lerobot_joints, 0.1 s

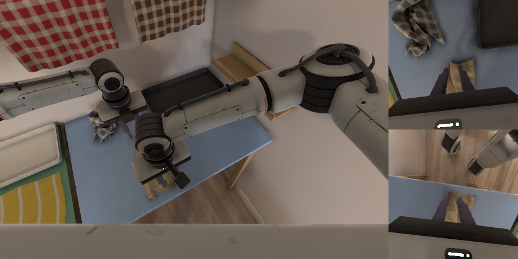R joints 83 -3 -108 98 81 -74 73, 309 75 51, -1 -1 -100, -50 87 0, 31. L joints 71 42 -88 94 72 -81 -96, 484 214 50, 4 3 -100, 50 -87 0, 32. Torso joints 376. Base. Head 0 56. Camera 141 0 573, 56 0 -83, 0 -100 0
{"right_j1.pos": 82.8, "right_j2.pos": -2.6, "right_j3.pos": -107.6, "right_j4.pos": 97.9, "right_j5.pos": 80.6, "right_j6.pos": -74.3, "right_j7.pos": 72.9, "right_grip.pos": 24, "left_j1.pos": 71.0, "left_j2.pos": 41.6, "left_j3.pos": -87.6, "left_j4.pos": 94.2, "left_j5.pos": 71.9, "left_j6.pos": -80.8, "left_j7.pos": -96.0, "left_grip.pos": 25, "t1.pos": 375.6, "forward.pos": 0.0, "left.pos": 0.0, "turn_left.pos": 0.0, "pan.pos": 0.0, "tilt.pos": 55.9}

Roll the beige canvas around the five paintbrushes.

{"right_j1.pos": 82.5, "right_j2.pos": -3.3, "right_j3.pos": -108.5, "right_j4.pos": 97.2, "right_j5.pos": 80.0, "right_j6.pos": -73.0, "right_j7.pos": 73.4, "right_grip.pos": 20, "left_j1.pos": 70.4, "left_j2.pos": 42.2, "left_j3.pos": -87.6, "left_j4.pos": 93.5, "left_j5.pos": 71.9, "left_j6.pos": -80.0, "left_j7.pos": -97.1, "left_grip.pos": 22, "t1.pos": 375.7, "forward.pos": -0.2, "left.pos": 0.0, "turn_left.pos": 0.0, "pan.pos": 0.0, "tilt.pos": 55.9}
